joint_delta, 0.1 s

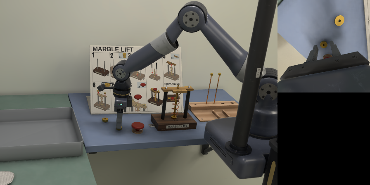R joints -59 59 71 0 49 -15, 333 462 32, 0 0 -100, 96 -27 0, 42. Torso joints 531. Base. Camera -1137 889 805, 87 -30 -38, -29 -95 9

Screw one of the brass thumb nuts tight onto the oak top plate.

R501504498500498500500 B500500500
